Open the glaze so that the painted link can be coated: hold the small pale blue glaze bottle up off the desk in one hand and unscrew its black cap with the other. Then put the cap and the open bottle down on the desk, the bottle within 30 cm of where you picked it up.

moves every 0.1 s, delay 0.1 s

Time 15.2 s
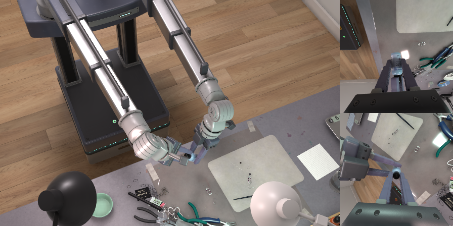C557 R520805401553580528460553425019e475754405 L525814403473595484548499412028e532754436

R500498501467450483500
R500498501467451483500
R500498501467451483500
R500498501467451483500
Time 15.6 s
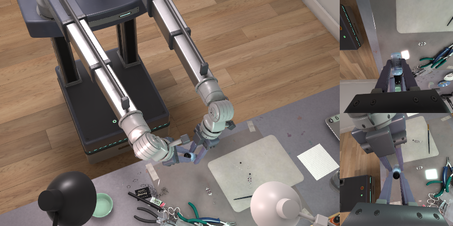C557 R520805401552580529529515405019e475754405 L525814403473595485548499412028e532754436

R500498501467450483500
R500498501467451483500
R500498501467451483500
R500498501467450483500
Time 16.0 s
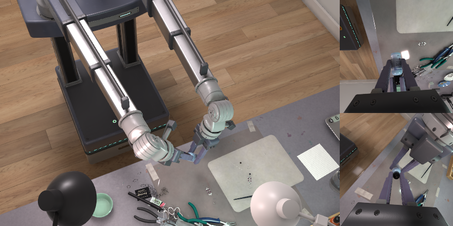C557 R520805401552580528579467449019e475754405 L525814403473595485548499412028e532754436

R500498501467451483500
R500498501467451483500
R500498501467451483500 L500498501500500500500
R500498501467450483500
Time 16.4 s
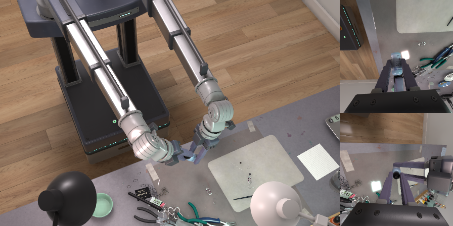C557 R520805401553580528576441526019e475754405 L525814403473595485548499412028e532754436

R500498501467450483500
R499498501468451483500
R499498501468451483500
R499498501467452483500 L500498500
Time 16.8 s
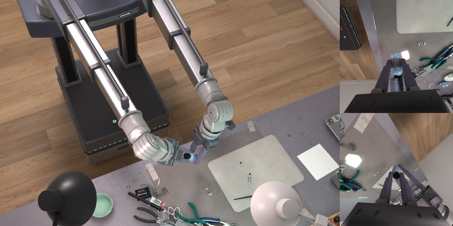C557 R520805401553580528521455587019e475754405 L525814403474595485548500412028e532754436

R499498501467451483500
R499498501467450483500
R499498501467450483500
R499498501467451483500
